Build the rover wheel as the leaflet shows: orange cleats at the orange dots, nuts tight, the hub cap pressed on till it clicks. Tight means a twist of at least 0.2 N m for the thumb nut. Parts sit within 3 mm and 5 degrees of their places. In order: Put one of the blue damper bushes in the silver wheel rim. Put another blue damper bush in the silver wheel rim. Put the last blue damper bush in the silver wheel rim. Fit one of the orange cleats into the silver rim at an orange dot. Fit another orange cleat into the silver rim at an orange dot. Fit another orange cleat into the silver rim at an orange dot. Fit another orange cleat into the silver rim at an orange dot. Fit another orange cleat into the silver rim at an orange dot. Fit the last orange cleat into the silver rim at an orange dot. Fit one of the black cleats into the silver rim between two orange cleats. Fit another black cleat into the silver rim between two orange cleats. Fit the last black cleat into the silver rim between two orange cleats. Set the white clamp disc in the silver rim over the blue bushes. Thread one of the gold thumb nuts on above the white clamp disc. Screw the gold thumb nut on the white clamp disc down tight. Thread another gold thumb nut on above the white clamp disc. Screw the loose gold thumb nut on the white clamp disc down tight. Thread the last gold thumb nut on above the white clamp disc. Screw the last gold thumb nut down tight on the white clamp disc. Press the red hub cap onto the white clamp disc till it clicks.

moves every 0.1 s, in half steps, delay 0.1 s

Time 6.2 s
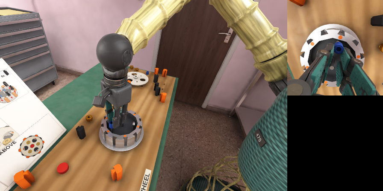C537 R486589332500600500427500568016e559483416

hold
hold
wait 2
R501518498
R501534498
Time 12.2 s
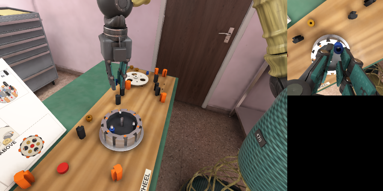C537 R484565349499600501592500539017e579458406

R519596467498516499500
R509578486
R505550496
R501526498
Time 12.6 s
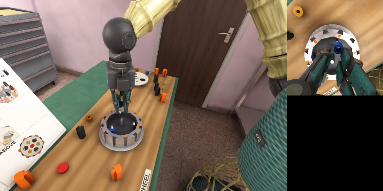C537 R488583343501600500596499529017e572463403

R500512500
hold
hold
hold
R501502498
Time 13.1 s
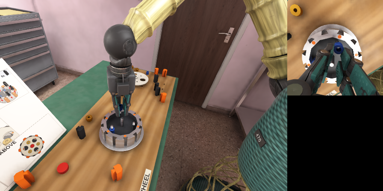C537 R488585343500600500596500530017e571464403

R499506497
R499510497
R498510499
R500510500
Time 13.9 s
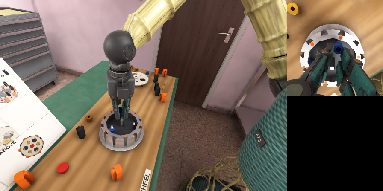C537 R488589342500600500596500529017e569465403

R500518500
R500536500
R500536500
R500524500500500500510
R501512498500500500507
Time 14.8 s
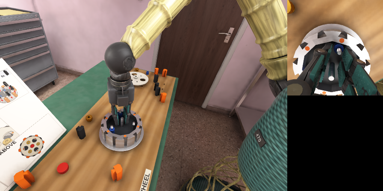C537 R488596342500600500596500529024e566468402

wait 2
R500478500
R501454503500498500500
R505438518500484500500
R510440540500468500514
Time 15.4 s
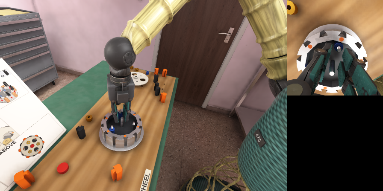C537 R488591343500600500595500530024e568466403

R516460576500444500500
R523486606500426500500
R527500619500422500500
R529504620500424500500
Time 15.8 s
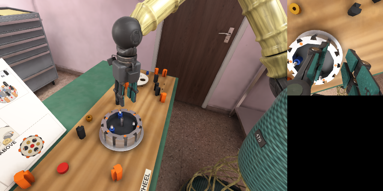C537 R491582358500600500576500565038e577468422

R528506617500426500500
R529508620501428498500
R528508621501430498500
R527510619500430500500
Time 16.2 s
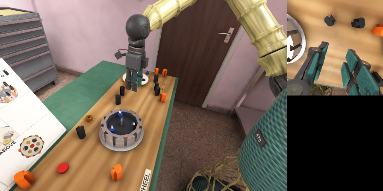C537 R499583388500600500523500597038e594483453

R528510617500430500500
R527510619501430498500
R527512619501430498500
R527512619502430501500
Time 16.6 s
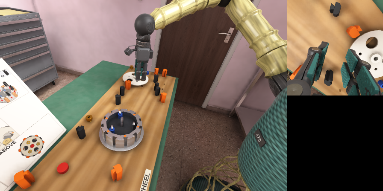C537 R504585412500600499476501597038e606493467

R527512619502430501500
R527512619500430500500
R525514618500428500500
R525516615503426499500
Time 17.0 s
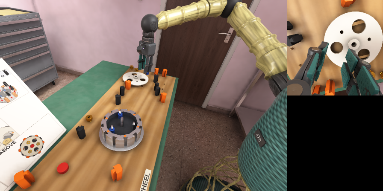C537 R511588438500600499429500571038e622506479

R523516606503426499500
R520514593502430501500
R514512563502450501500
R506508535503470499500
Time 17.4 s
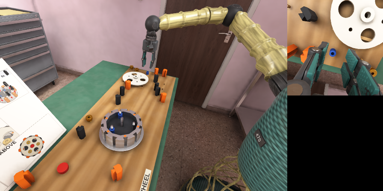C537 R516592462500600499403500523038e633516486

R500504512503486499500
hold
hold
R500498500
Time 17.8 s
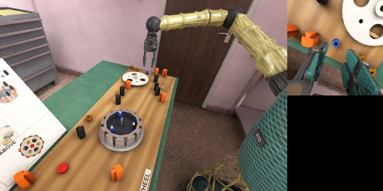C537 R517593466500600500400500509038e635518486

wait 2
R499498497
R499498497
R499498497
hold
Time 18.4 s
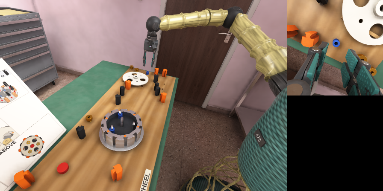C537 R517593466500600500400500509038e635518486

hold
R503514502
R507532504
R505546503
R500550500
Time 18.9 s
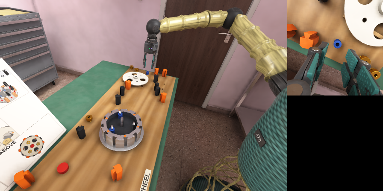C537 R518599467500600500400500509038e635520487

R499540497500500500500
R501524498
R501510498
hold
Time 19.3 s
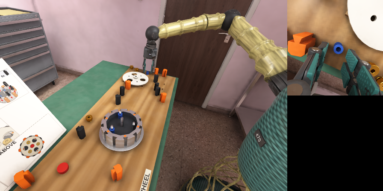C537 R518605467500600500400500509038e634522487

hold
R500498500500500500462
R500498500
hold
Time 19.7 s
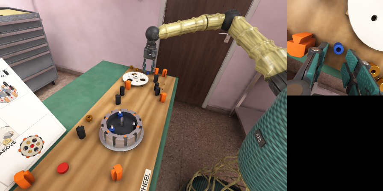C537 R518605467500600500400500509033e634522487

R499498497
hold
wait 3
R499478497
R499454494500498500500
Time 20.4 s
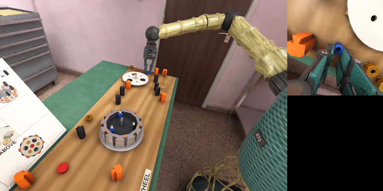C537 R518605467500600500400500509016e634521487

R498428477500490500500
R494416456500482500500
R489416431501474498500
R484424409501470498500
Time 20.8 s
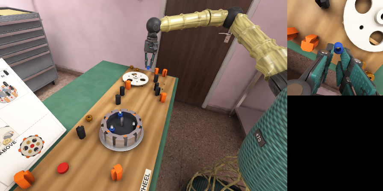C537 R517591462499600500400499502016e634517486

R482438397500468500500
R482452389498466499500
R484462386498464499500
R481468384498466499500
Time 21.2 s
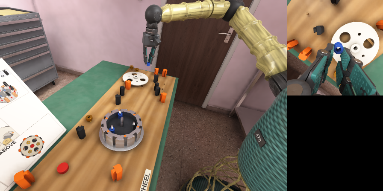C537 R513576437500600501403500474016e623505479

R480474381497466501500
R480480381497466501500
R480486381500466500500
R481490380500466500500
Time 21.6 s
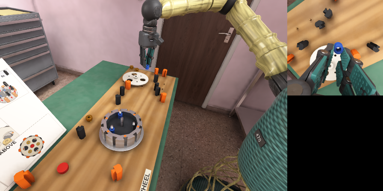C537 R509571415500600500412500453016e613499473

R481494380497466501500
R480498381497466501500
R478502380497466501500
R480504378498466499500
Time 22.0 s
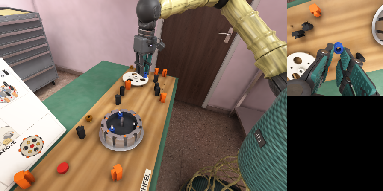C537 R504570385500600501430500429016e593492459

R480510378500466500500
R480514381499466502500
R480520381497464501500
R481528384497462501500
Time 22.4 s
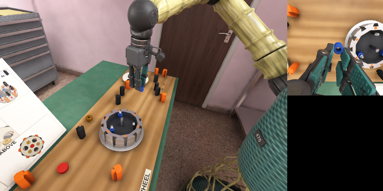C537 R500572362500600501448501415016e580490448

R482538394497464501500
R484542412499468502500
R490542444499478502500
R495538473497488501500
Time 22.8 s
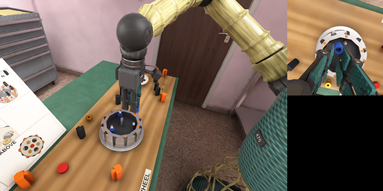C537 R496580337500600501475501403016e562494433

R498524492
R498512499
hold
hold
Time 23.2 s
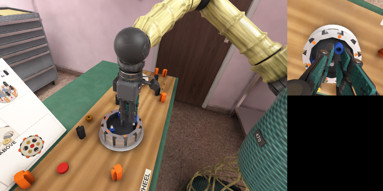C537 R496585335500600500478500403016e560496432

hold
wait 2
R502500501
hold
hold
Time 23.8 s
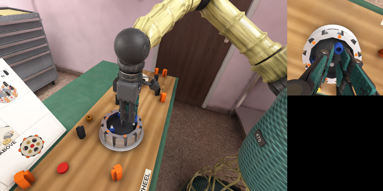C537 R496585335500600500477500403016e560496433

hold
R500502500
R500506500
R498508499
R498510499
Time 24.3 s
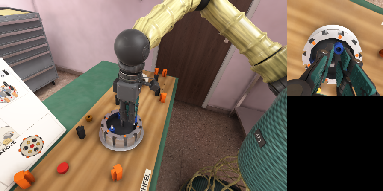C537 R496586335500600500477500403016e560497433

R500510500
R501510498
R501510498
R500506500
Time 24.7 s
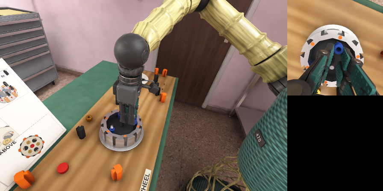C537 R496588335500600500477500403016e559498433

hold
hold
hold
R501518498
R501534498
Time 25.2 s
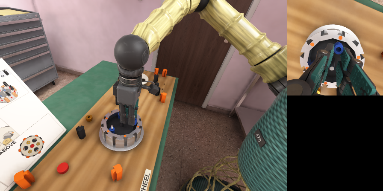C537 R495589335500600500477500403016e559498433

R500536500
R500524500500500500510
R500512500500500500507
hold
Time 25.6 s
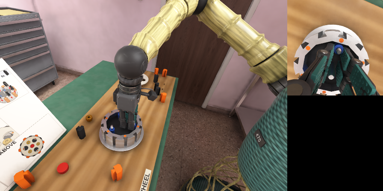C537 R496595335500600500478500403016e557501432

hold
hold
hold
hold
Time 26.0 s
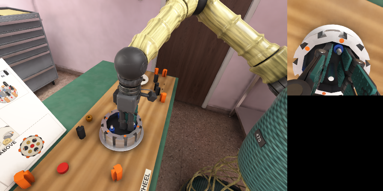C537 R495596335500600500478500403023e557501432

hold
R500476500
R502452504502502501500
R513438525502516501500
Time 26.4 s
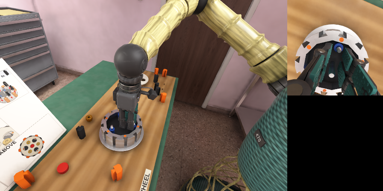C537 R495592336500600500477500403023e558501433

R524440553500534500521
R535460591500548500500
R546484611500556500500
R549498618501556498500
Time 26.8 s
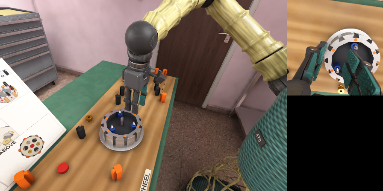C537 R502582350499600500451500413044e570494441

R550502619501554498500
R549506621501554498500
R549506621501552498500
R549508618501552498500
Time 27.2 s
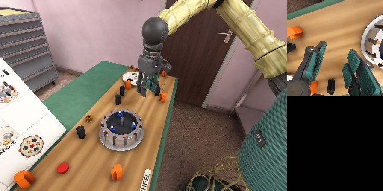C537 R514583380500600500417499444044e597494463

R549508618501552498500
R549508621501550498500
R550510619501550498500
R548510620503550499500
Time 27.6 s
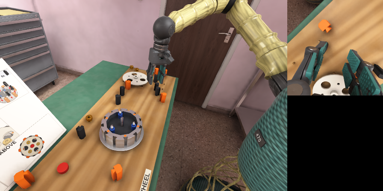C537 R525585407500600499402499480044e621501476

R548510620503550499500
R549510618501552498500
R548512620501552498500
R548514620504554498500
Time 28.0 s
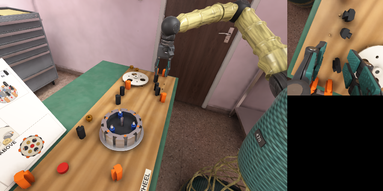C537 R535587430499600498401499514044e638509484

R548514620504556498500
R544514610504554498500
R540516598501552498500
R528514572501540498500
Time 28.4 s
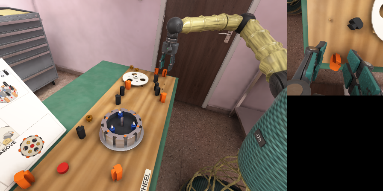C537 R546590457499600499418500557044e663527490

R516510546504526498500
R506504520504514498500
hold
hold
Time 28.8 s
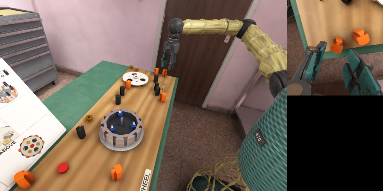C537 R548592464500600499426500567044e666531490

R500500500
hold
R500500500
R501504498
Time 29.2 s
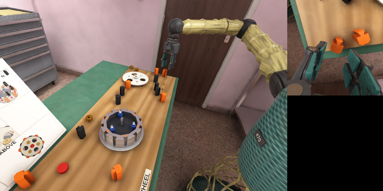C537 R549592464500600500426500567044e666531490

R503512499500504500500
R503522502
R502526501500504500500
R501522498
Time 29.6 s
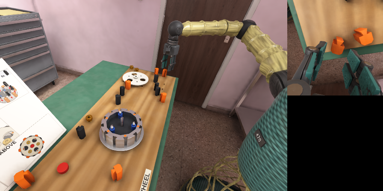C537 R549596464500600500427500568044e667532490

R501514498
R501508498
hold
hold
